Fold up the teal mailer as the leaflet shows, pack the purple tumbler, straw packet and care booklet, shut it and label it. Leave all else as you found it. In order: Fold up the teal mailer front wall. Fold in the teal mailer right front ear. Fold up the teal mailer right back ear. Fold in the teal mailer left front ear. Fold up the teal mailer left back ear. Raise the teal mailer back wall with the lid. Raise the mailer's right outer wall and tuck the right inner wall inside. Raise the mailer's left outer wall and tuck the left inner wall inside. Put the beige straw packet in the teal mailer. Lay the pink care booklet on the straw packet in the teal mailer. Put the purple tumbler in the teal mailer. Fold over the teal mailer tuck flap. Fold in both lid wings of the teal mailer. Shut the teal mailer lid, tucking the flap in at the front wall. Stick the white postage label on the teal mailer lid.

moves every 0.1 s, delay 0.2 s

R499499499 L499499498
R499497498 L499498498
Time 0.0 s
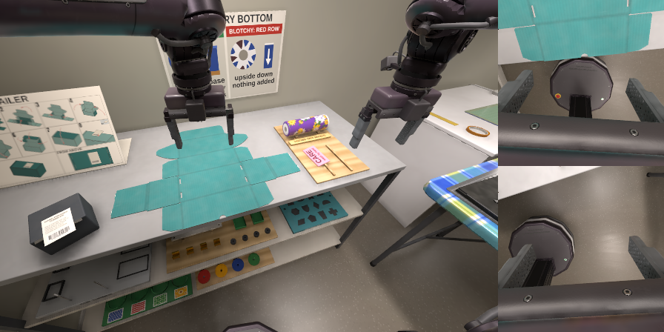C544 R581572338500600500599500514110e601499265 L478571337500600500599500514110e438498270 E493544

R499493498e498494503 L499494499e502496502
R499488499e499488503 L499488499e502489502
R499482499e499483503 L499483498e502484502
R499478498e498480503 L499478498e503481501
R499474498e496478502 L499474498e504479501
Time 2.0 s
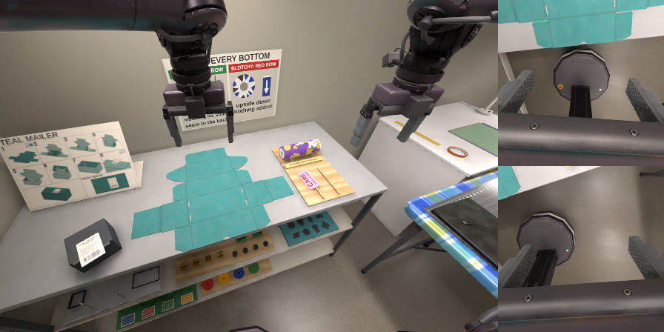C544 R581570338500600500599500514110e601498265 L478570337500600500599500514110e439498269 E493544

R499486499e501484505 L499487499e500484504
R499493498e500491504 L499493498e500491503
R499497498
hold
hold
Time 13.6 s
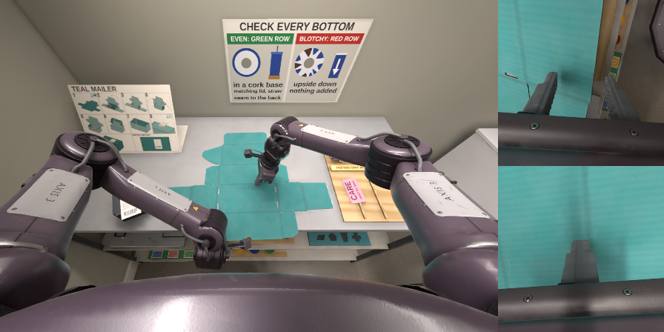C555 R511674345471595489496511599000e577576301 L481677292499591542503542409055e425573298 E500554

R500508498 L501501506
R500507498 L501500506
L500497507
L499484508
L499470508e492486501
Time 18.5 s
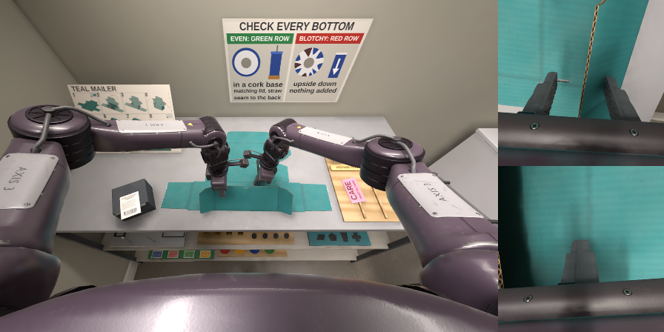C555 R511675346469595489495510599000e575577302 L479662333500600502504502400055e422560301 E500554

L510499463499500500500e503498501
L511506464494500500500e510500504
L507505477e506504502
L503502491498500500500
hold
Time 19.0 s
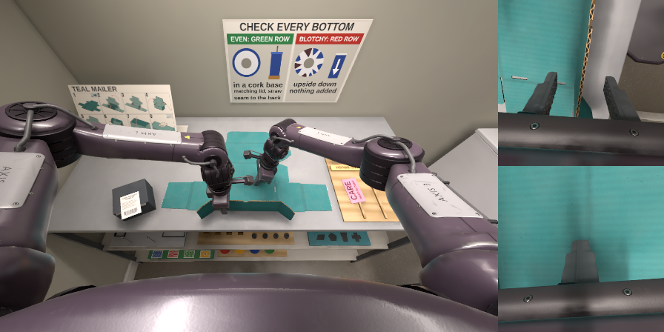C555 R511676347469595489495510599000e574577302 L483660315500600501504501400055e419557300 E500554

hold
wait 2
L500501500
hold
hold
L500500500
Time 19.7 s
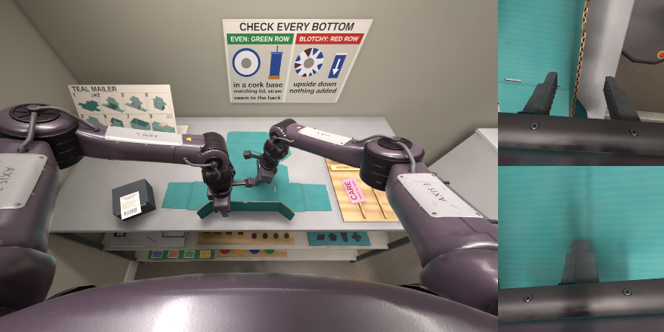C555 R511676346469595489495510599000e575577302 L484660314500600500504500400055e419558300 E500554

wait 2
R501486491501501493500 L497501505500503500460
R502464487503502487500 L494502510500505500460
R501448490505502486500 L495500507500503500460
R502447488505501485500e496467509
R506451483505501486500e495460509 L500499498501500500460
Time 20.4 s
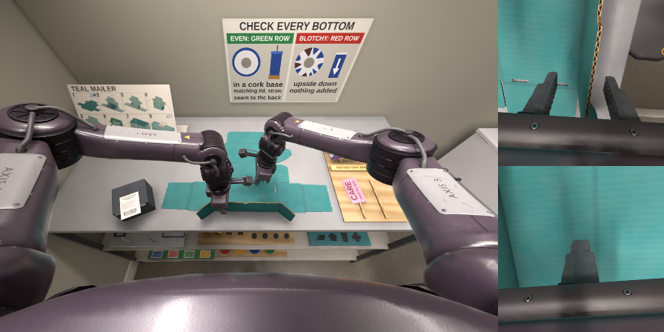C555 R511666343481598493498507600000e577573302 L482661316500600500500500400048e418558299 E500554

R511459477504501488500e499456506
R520476468502501493500e512461500 L501500499e500501500
R528492459e526471494 Le502501501
R531499455e533483489
R531500454
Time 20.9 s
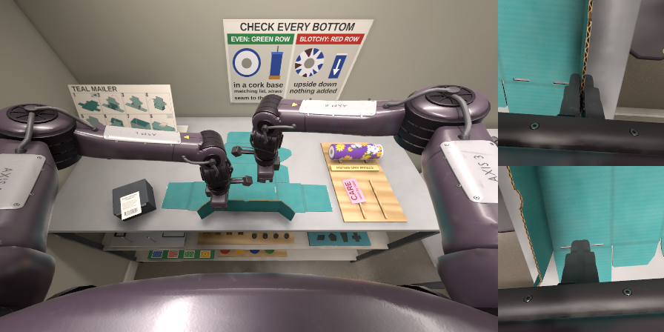C555 R516646333500600501501499600000e580553305 L482661317500600500500500400003e419558299 E500554

R530500455
R527503458
R520516470
R512528484
R505528495
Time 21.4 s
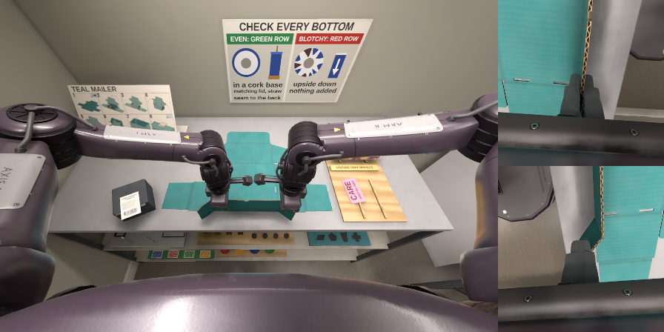C555 R532646309500600501501499600000e599549297 L482661317500600500500500400003e418558299 E500554

R502522499
R500512500
hold
hold
hold
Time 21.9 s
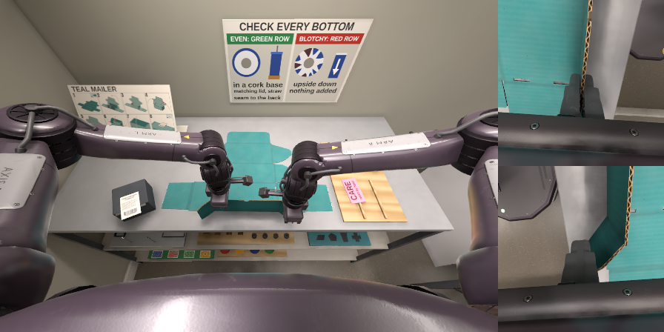C555 R536659306500600500501500600000e601556296 L482661317500600500500500400003e418558299 E500554

hold
hold
hold
L499500498
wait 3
R511500508
R521500519
R519499527
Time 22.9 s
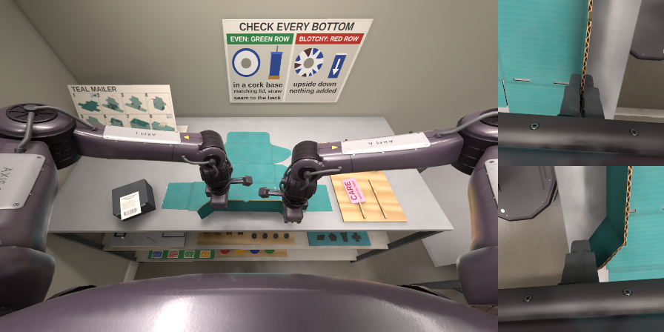C555 R536659306500600500501500600000e601556296 L482661317500600501500501400003e418558299 E500554

R510499530
R497499531
R486499530
R475499523
R469499513
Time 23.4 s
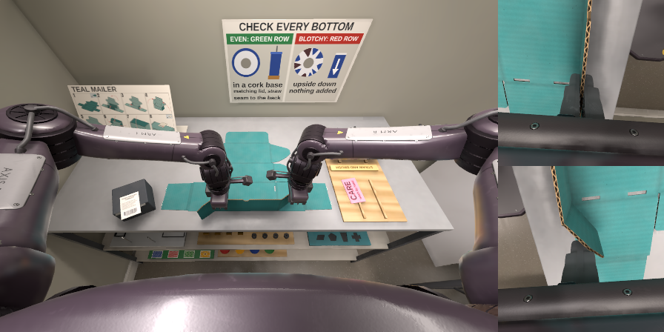C555 R542659320500600500501500600000e602555295 L482661317500600501501501400003e418558299 E500554

R467499501 L500500498500503500500
R469499493
R476499489
R485500487e487501505
R490500488
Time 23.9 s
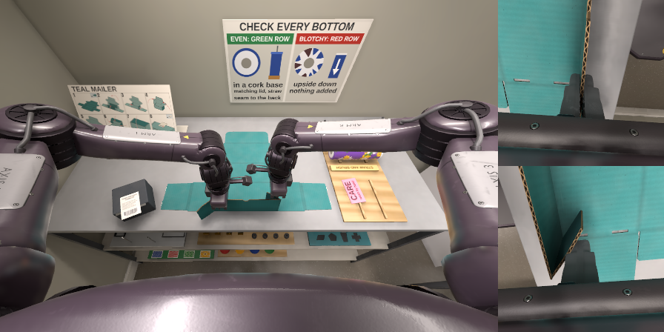C555 R526659325500600500501500600000e589557302 L481661317500600500500500400003e418558299 E500554

R493499490
R497499492
R501500498
R513500510
R526500521
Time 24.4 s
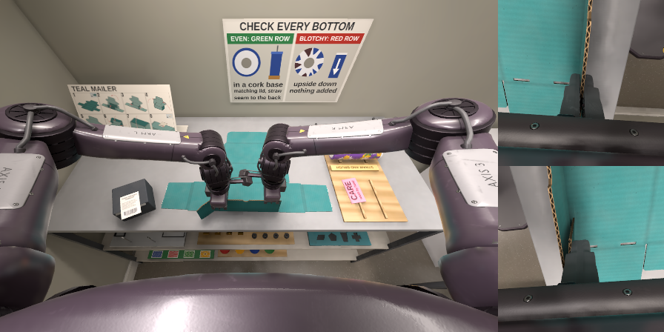C555 R522658321500600500501500600000e586557303 L482660317500600500499500400003e418558299 E500554

R535497524500500505500
R537495522500500510500
R538494521500500511500 L500499499500500499500
R537495522500500511500e530496480 L499498499500500497500
R531499527501500511500e519498486 L497497499500500495500
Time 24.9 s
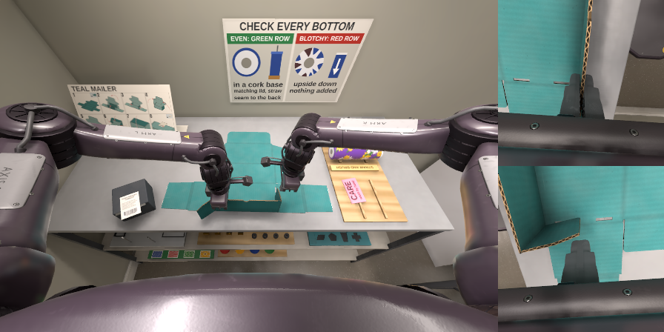C555 R537657332491600500501500600000e598556298 L482660316500600500499500400003e418558299 E500554

R524504532501500511500 L496496499500500494500
R517509536500500511500 L495496499500499493500
R512512538500500510500 L495496500500499493500
R506517533501500508500 L496497500500500495500
R501521525501500506500 L497498499500500496500
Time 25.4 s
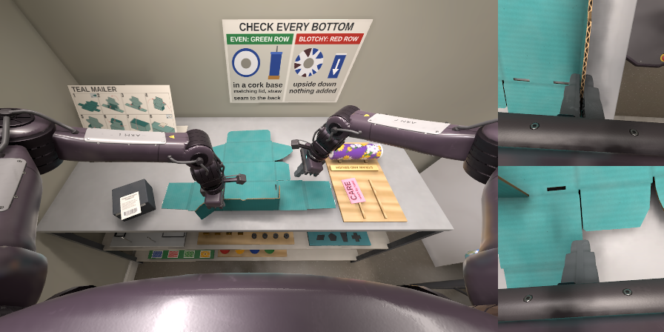C555 R551660350470595500501501600000e607557292 L480659317509600500499500400003e411558296 E500554

R496522513
R493518503
R495510499
R499503498
hold
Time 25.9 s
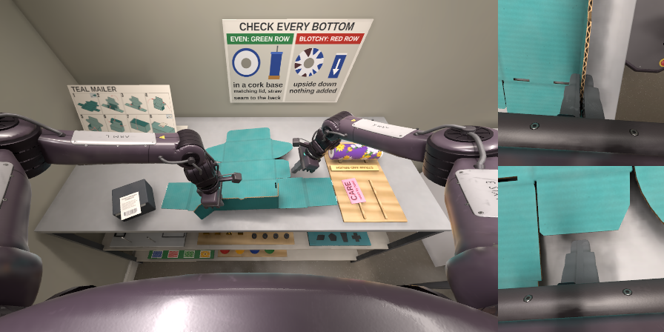C555 R551670359463593500500500600000e597566296 L479659316513599500499501400003e407558293 E500554

hold
hold
hold
R492498498
R485496497500501501500 L500500499500500500500
R482493498500501505500 L503502499500500504500
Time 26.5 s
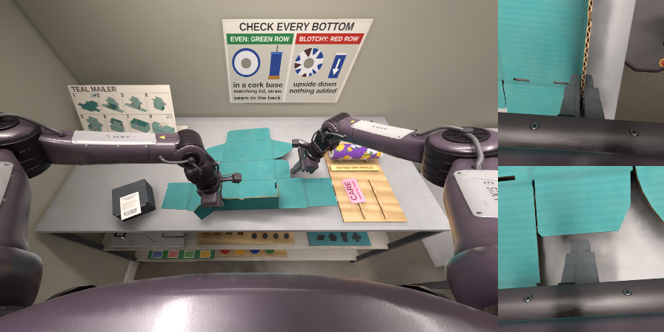C555 R551671359463593500501500600000e597566296 L479659316513599500499500400003e407558293 E500554

R481491499500500509500 L506504499500500508500
R474494498500499510500 L509504500501501508500
R470498498500500507500 L508503500501501505500
R472499499500500498500 L504501499500501502500
R477498499500500489500e476493513
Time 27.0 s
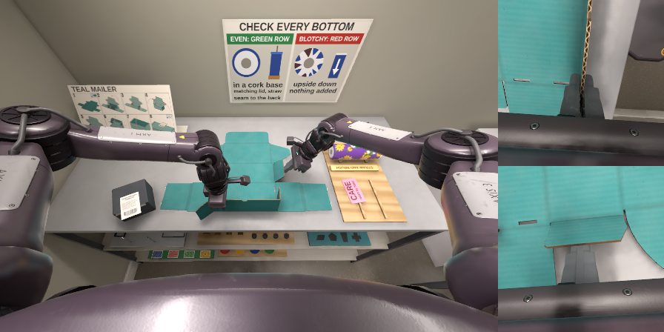C555 R539669359453588500501500600000e596568296 L481661316501600500500500400003e415558298 E500554

R479500499500500484500e468490516
R482503499500500482500
R485507499500500482500
R487510500500500483500
R491512500500500487500
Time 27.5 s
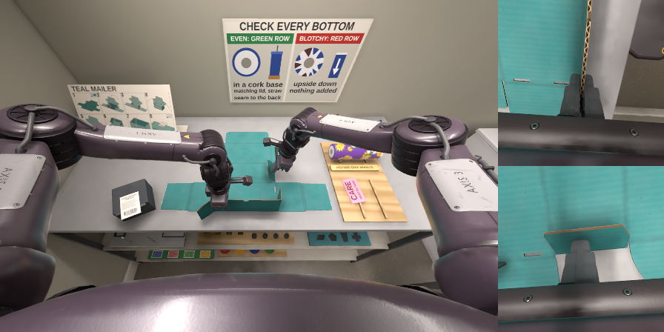C555 R528669359475597500501500600000e584565302 L482660316500600500500500400003e418558299 E500554

R494512500500500492500
R498508499
R501501498
R508488498500500506500
R515475498500500510500
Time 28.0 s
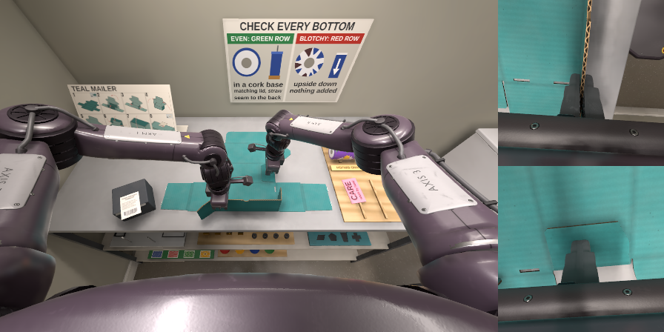C555 R524675359491600500501500600000e567568305 L482660316500600500500500400003e419558299 E500554

R519465496501500505500
R516461491501500498540
R506465479500500494540
R496471468499500494540e510480499
R490476463499500494540
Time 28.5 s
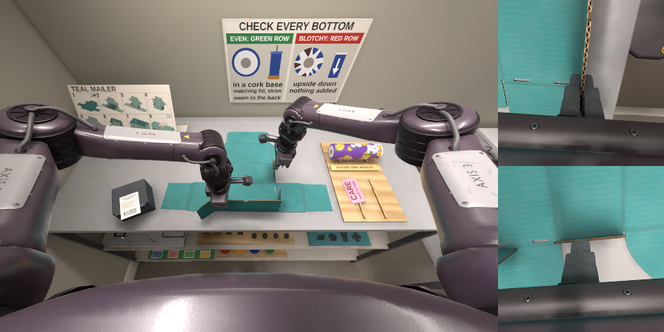C555 R531659356486599501501499600000e583559303 L481660316500600500500500400003e418558299 E500554

R488479462499500494540
R488481461500500495529
R488482460500500495500
R488486459499500496500e496491501
R489493459499500497500e494486502
